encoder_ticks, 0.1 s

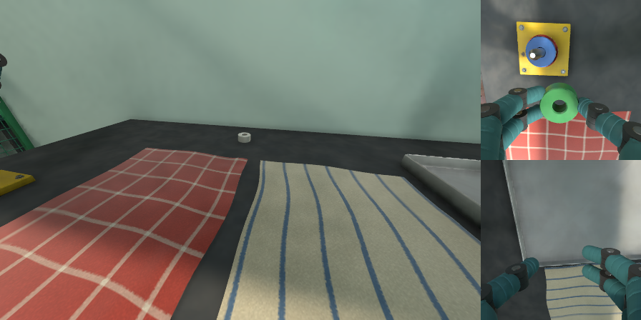R joints 99 94 -54 115 -72 100 50, 425 -321 210, 0 -1 -100, -100 2 0, 46, tips 0 -33 145, 12 31 147, -12 31 147. L joints 89 129 -69 134 -71 76 28, 304 419 138, 0 0 -100, 100 0 0, 32, tips 0 25 145, 12 -24 147, -12 -25 147. Torso joints 408. Base. Head 14 29. Camera 187 22 163, 85 22 -48, 24 -97 0
3170,3116,1437,3360,1230,3191,2617,46,0,-33,145,12,31,147,-12,31,147,3065,3513,1258,3571,1245,2907,2363,32,0,25,145,12,-24,147,-12,-25,147,408,0,0,2048,2209,2372

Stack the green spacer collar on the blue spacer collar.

3170,3115,1436,3359,1230,3192,2617,47,0,-33,145,12,31,147,-12,32,147,3052,3597,1211,3558,1257,2880,2251,18,0,8,139,12,-11,143,-12,-12,143,407,0,0,2048,2209,2372
